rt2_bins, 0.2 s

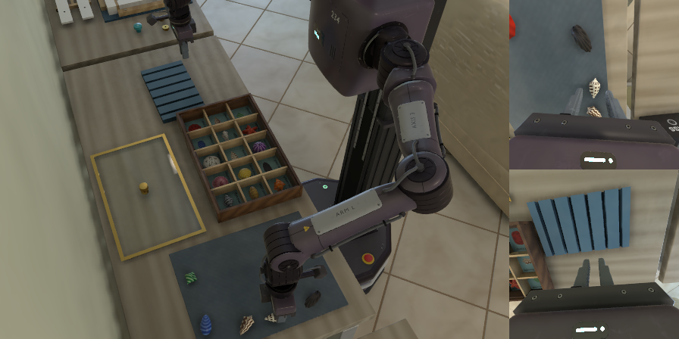R 409 -422 132, 0 0 -100, 0 -100 0, 16. L 454 475 64, 0 0 -100, 21 98 0, 43. Base. Camera 687 898 1198, -23 -57 -79, -93 37 0

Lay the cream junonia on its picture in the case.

0 128 128 128 128 128 128 218 129 127 114 128 128 128 156 128 128 128
